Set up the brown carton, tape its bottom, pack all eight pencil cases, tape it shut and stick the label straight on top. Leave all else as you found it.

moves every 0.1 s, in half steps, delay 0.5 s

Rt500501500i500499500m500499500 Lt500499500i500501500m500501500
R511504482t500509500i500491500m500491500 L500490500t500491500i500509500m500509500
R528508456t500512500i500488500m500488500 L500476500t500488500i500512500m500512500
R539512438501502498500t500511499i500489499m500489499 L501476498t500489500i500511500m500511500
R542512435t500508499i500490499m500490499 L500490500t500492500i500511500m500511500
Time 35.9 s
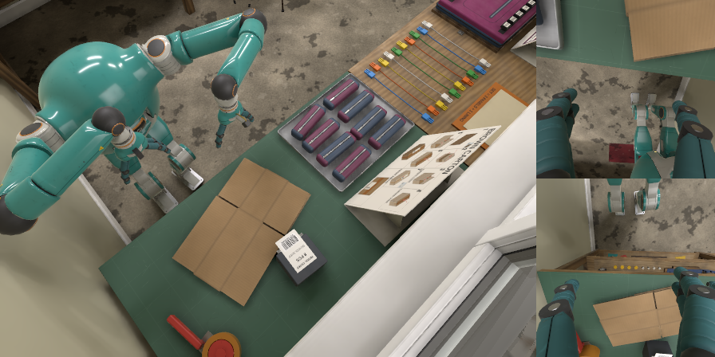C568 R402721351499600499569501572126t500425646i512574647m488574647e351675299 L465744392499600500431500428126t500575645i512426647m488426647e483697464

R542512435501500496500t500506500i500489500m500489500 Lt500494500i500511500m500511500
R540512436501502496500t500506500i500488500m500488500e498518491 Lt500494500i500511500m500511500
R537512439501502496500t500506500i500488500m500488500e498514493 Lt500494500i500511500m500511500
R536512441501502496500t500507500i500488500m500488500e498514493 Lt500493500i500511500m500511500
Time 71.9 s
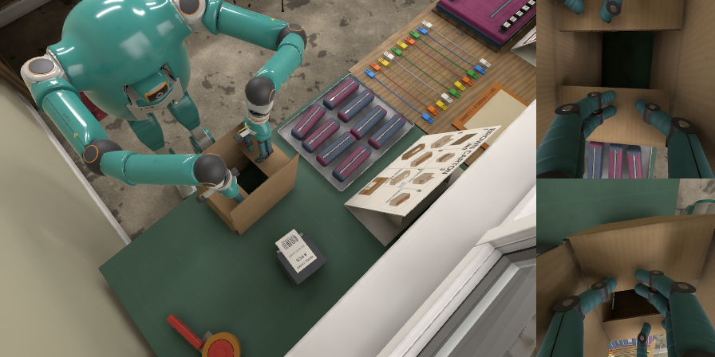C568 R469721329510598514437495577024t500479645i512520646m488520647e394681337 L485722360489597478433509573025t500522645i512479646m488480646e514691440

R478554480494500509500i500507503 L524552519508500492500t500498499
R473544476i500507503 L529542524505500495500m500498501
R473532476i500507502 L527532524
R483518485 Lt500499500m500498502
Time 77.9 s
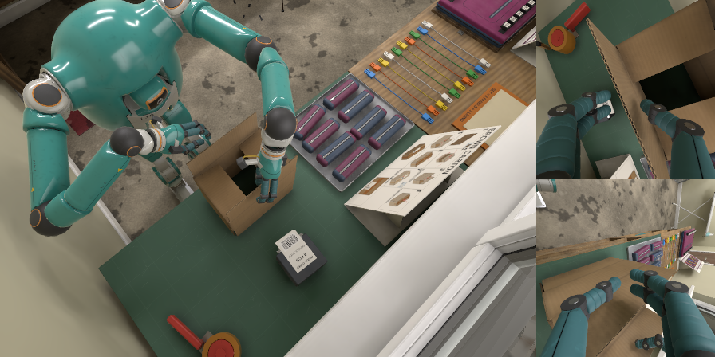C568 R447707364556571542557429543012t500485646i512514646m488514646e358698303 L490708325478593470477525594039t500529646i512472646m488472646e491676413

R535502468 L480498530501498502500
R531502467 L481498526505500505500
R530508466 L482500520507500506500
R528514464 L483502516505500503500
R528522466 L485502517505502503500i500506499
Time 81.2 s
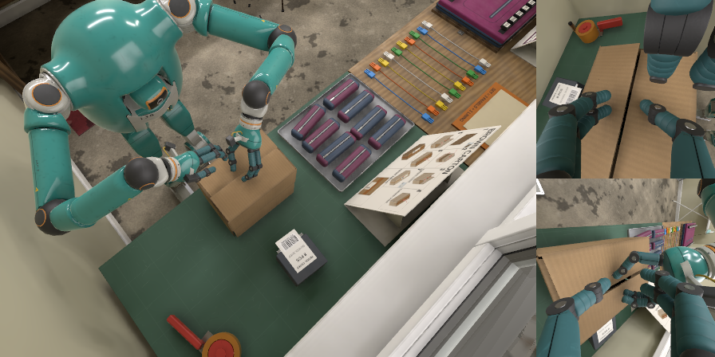C568 R458706344556571543556429543040t500471645i512528646m488528647e361699303 L474720343477575438422524558038t500528645i512472647m488473647e507698447

L494512500480460511500t500503501
L494512500483462510500
L498510501488474507500
Lm500503500
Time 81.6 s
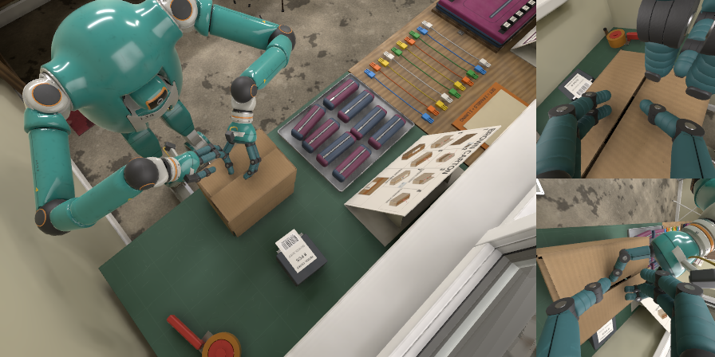C568 R458706344556571543556429543040t500471645i512528646m488528647e361699303 L473720344493562422407524528038t500528645i512472647m488473646e506705454

hold
L501508498m500502500
hold
hold
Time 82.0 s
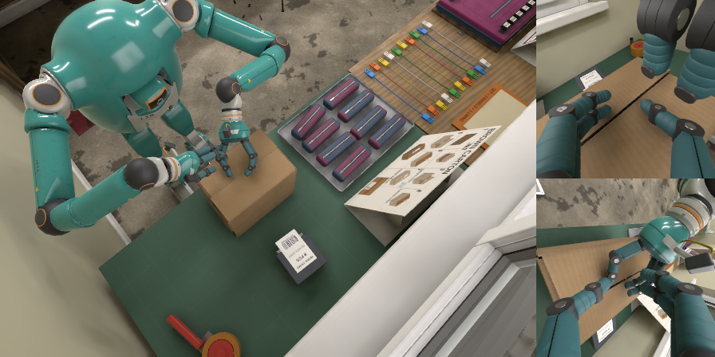C568 R458706344556571543556429543040t500471645i512528646m488528647e361699303 L473720344509552415402520502040t500529646i512472647m488473646e503716454

R499500498 L499508498t500501501m500501500
R497500497 L497508495e501496496 B500501501
R493500494500502500500 L493508494502502501500t500501500 B501502503
R489500493 L490508491 B502503504
R486502492500502500500 L486510490 B502503505
R482502489500502500500 L483510487502502501500 B502504506
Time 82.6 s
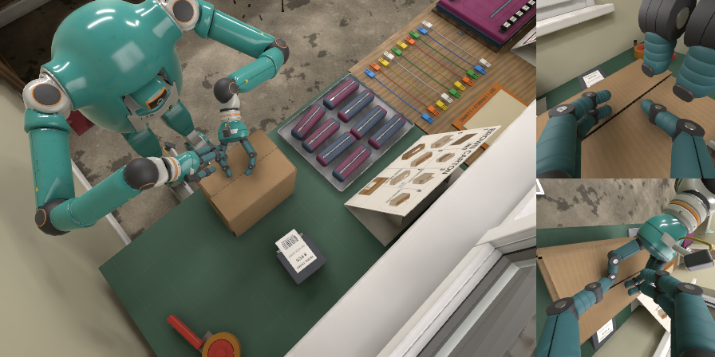C568 R458706344556571543556429543040t500471645i512528646m488528647e361699303 L473720344513550414402519496040t500530646i512472647m488473647e502718454

R478500488500504500500 L479510486502504501500 B503505508
R476500488500504500500 L475510483502504501500 B504506509
R475500485500504500500 L474510481502504501500m500502499 B504506510
R472500482500504500500 L470510480502504501500 B504507511
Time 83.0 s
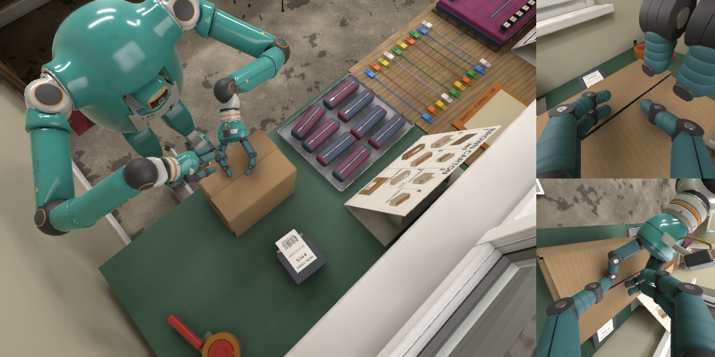C568 R458706344556571543556429543040t500471645i512528646m488528647e361699303 L473720344513550414402519496040t500529646i512472647m488472647e502717454

R466502481500504500500 L466510479502506501500 B505508512
R464500480500504500500 L464508478502506501500e490500466 B505508513
R464502478500506500500 L463508476502506501500 B505509514
R461500477500506500500 L461508475m500502500 B505509514
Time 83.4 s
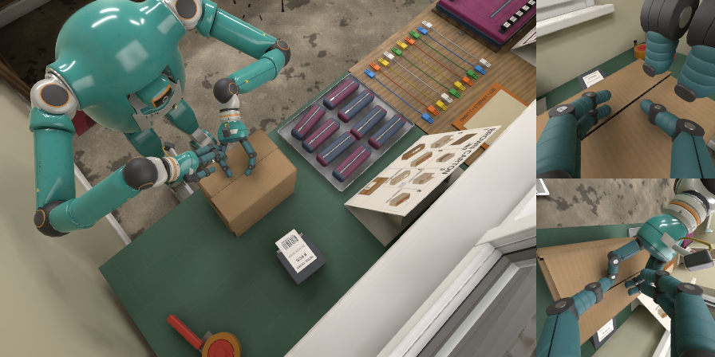C568 R458706344556571543556429543040t500471645i512528646m488528647e361699303 L473720344513550414402519496039t500529645i512472647m488472647e503719453

R458500479502506501500e447486498 L459510475502506501500 B506510515
R458500479502506501500 L458510472504506501500 B506510515
R459502477500506500500 L458510472504506501500 B506510516
R457502476500506500500 L456510472502506501500 B506510516
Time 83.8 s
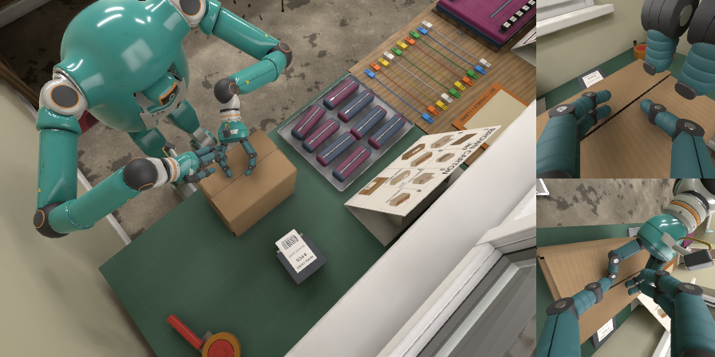C568 R458706344556571543556429543040t500471645i512528646m488528647e361698302 L473720344512550414402519497040t500529645i512472647m488472646e504719452

R455500476499506502500 L456508472502506499500e485500461 B506511516
R455500476499506502500 L456508472502506501500e485498461 B506511516
R457500476500506500500 L456508472502508501500 B506510516
R457500476500506500500 L456510472502508501500 B506510516
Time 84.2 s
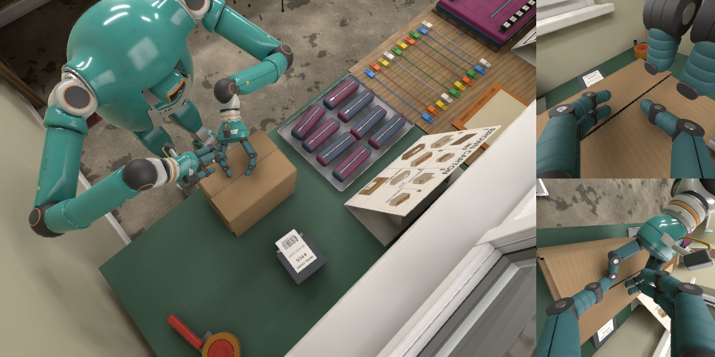C568 R458706344556570543556429543040t500471645i512528646m488528647e359696302 L473720344512550414402519497040t500529645i512472647m488472646e505720450

R457502476500506500500 L458508472502506499500 B506510516
R461502477500506500500 L460508473502506499500 B506510515
R461500477500506500500 L461508475502506501500 B506509515
R462500480500506500500e446478515 L461510475502506501500m500500501e485498469 B505509514
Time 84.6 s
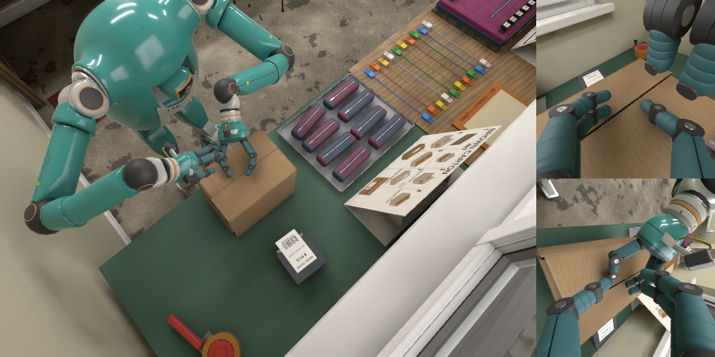C568 R458706344556571543556429543040t500471645i512528646m488528647e358693303 L473720344512550414402518496040t500530646i512472647m488472646e506720449

R464502480e453486514 L463510476e485496471 B505509513
R466500481500504500500 L466508479502504501500e484498473 B505508512
R470500482500506500500 L470508480502506501500t500500501 B505507512
R471502484 L472510480 B504507511
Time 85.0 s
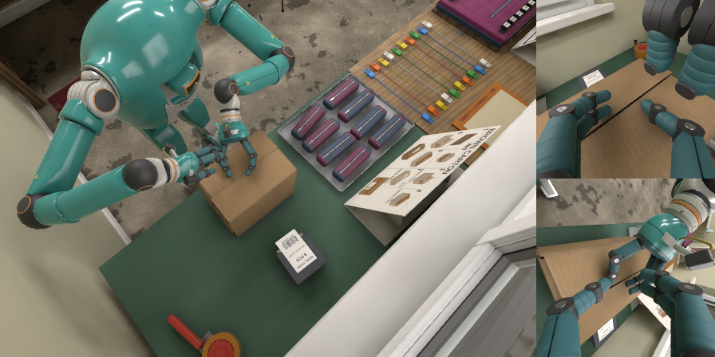C568 R458706344556571543556429543040t500471645i512528646m488528647e356689305 L473720344512550414402519497040t500530646i512472647m488473646e507721449

R475500485499504502500 L475508483502504499500m500499500 B503506509
R478500488 L479508484t500500499 B503505508
R480500489500502500500 L483508487502502501500t500500499 B503505507
R484502490500502500500 L487508488502502501500 B502504506
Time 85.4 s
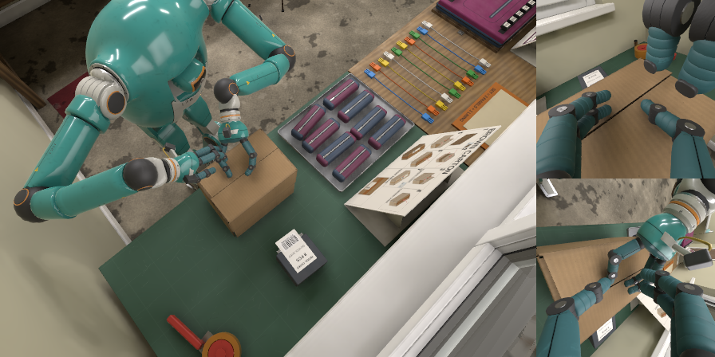C568 R458706344556570543556429543040t500471645i512528646m488528647e355687309 L473720344512550414402518496040t500530646i512472647m488473647e507720449

R489502493 L490508491m500499500 B502503505
R491500496500502500500 L493508494502502499500
L497508497 B501501502
Lm500499500
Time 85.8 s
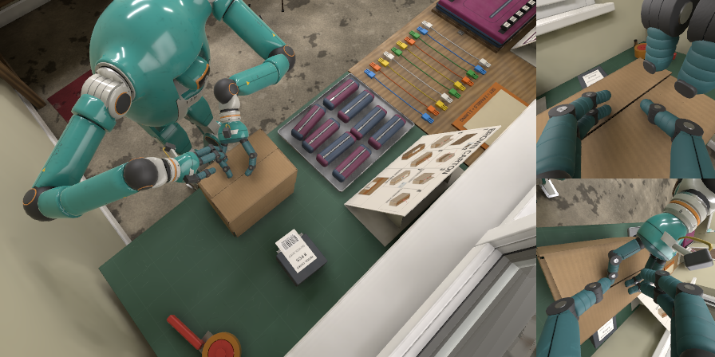C568 R458706344556571543556429544040t500471645i512528646m488528647e356692311 L473720344513550414402519496039t500529646i512472647m488472647e507720449

hold
R500500500
hold
Lm500499500
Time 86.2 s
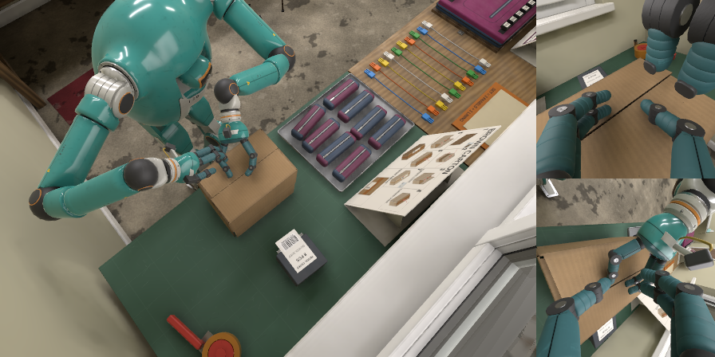C568 R458706344556571543556429543040t500471645i512528646m488528647e357695312 L473720344512550414402518497040t500529645i512472647m488472647e507720449

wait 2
R476512450512538501500 L500500500500500500500t500499501
R452526398524574502500 Lm500499500
R439540378531586500500
R442548381534584497500
R446554384537582491500 Lt500501500
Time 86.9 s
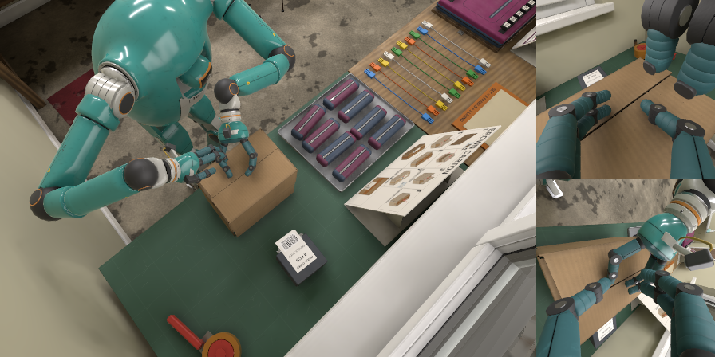C568 R459706344556571543556429543040t500471645i512528646m488528647e358695312 L473720344512550414402518497040t500529645i512472647m488472646e507720449

R445558386539580485500
R445560386541576480500 Lm500501500
R447562389542572474500
R449564389542568468500 Lt500501500m500502500
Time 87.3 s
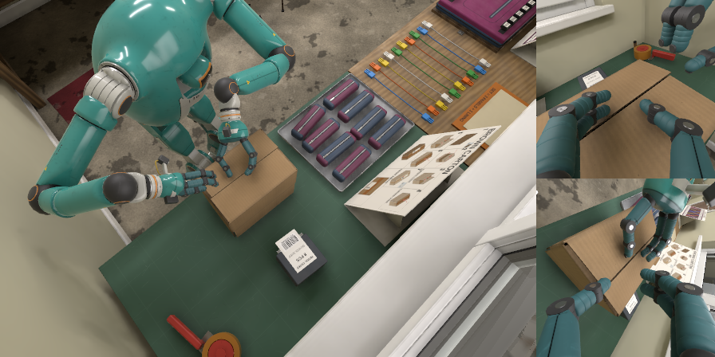C568 R452710330568567529566426514040t500471645i512528646m488528647e345708321 L472719344512550414402518497039t500528646i512472647m488471647e507720449

R450566392543566464500
R452568392544562460500 Lt500502499
R452572392543558455500 Lm500502500
R452574392540552451500
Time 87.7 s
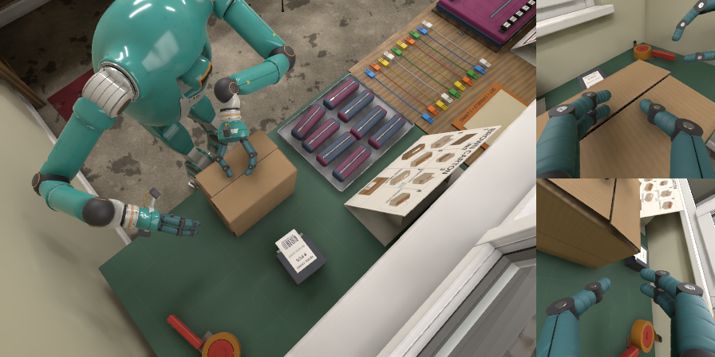C568 R441721304583556501550427455040t500471645i512528646m488528647e333724338 L472719344512549414402518497039t500528646i512472647m488471646e507720449

R453576395539548446500 Lt500501500m500502500
R454582399538544444500 Li500501500
R462582409534538449500 Lt500497500i500503499m500503499
R479552445521522468500 Lt500494499i500506499m500506499
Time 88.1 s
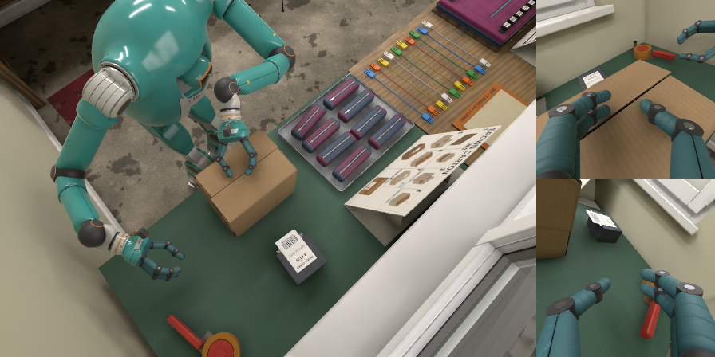C568 R429736277588537469494446416040t500471645i512528646m488528647e335739351 L473719344512549414402518497040t500529645i512472647m488471647e507720449

R495516480 Li500505499
R501498496501504498500 Li500502499
R501498498500502500500 Lt500499500i500499500m500504499
R502504499t500502500i500498500m500498500 Lt500501501i500497501m500502500
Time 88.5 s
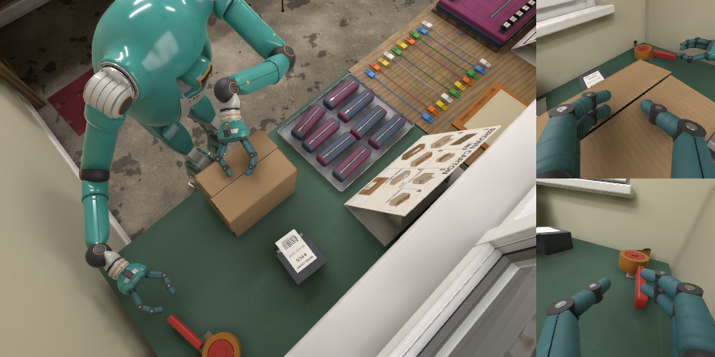C568 R420750256584518449453479414040t500471645i512528646m488528647e350752356 L473719344512549414402518496040t500529645i512472647m488472647e507720449

R513522491t500504499i500497499m500497499 Lt500502501m500501500
R527538482t500502500i500497500m500497500 Li500498501
R538534475t500504499i500497499m500497499 Lt500503501i500498500
R542520468t500511497i500491498m500491498
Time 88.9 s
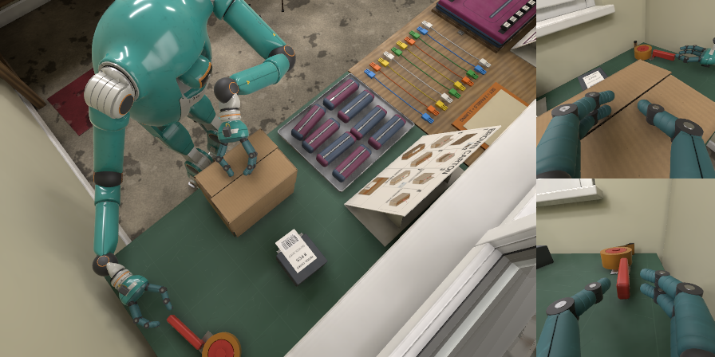C568 R415759246579509440439500421040t500471645i512528646m488528647e357755355 L473719344512549414402518497033t500525644i512477646m488472646e507720449

R547510465t500502500i500499500m500499500
R549504463t500506499i500495499m500494499 Lt500503501
R550502461t500495502i500503501m500503501 Lm500500499
R547500463i500503501m500503501 Lm500500499
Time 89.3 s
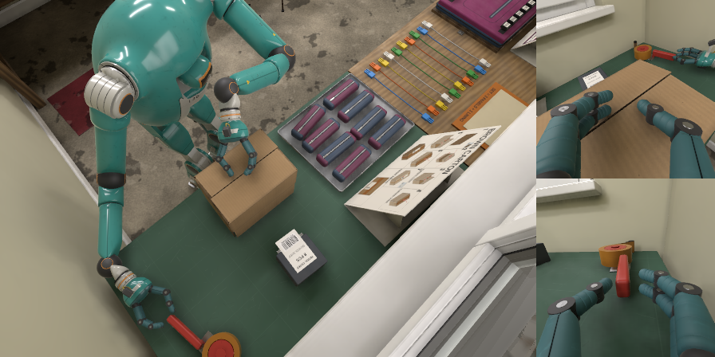C568 R418763244579509439439500421035t500473645i512526646m488526646e361756354 L473719344512549414402518497034t500525644i512475646m488473647e507720449

R528500479 Lt500503501m500500501
Lm500500501
R500500500
R500500500500498500500
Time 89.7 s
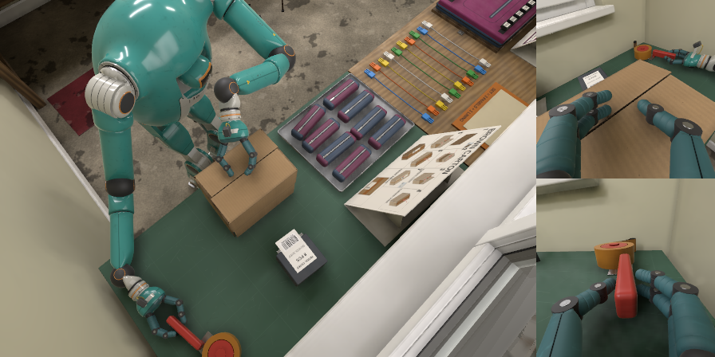C568 R427766238579509439439500421025t500479644i512521645m488521645e370754346 L473719344512549414402518497034t500525644i512473646m488473647e507720449

hold
hold
R508502494
R513502489
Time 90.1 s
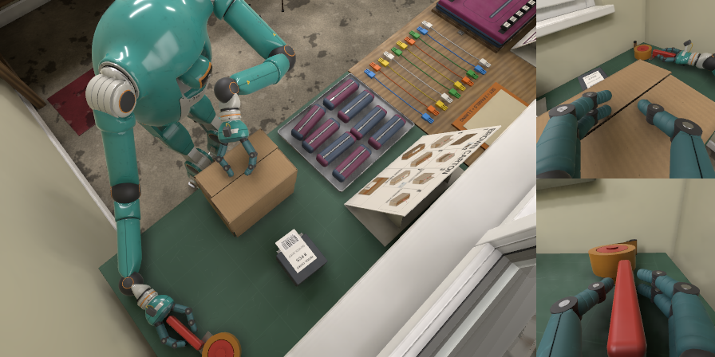C568 R434766232579509439439500421032t500475645i512524646m488524646e376752341 L473719344512550414402518497035t500526645i512473646m488473647e507720449

R516500488
R515500490
R510502492
hold
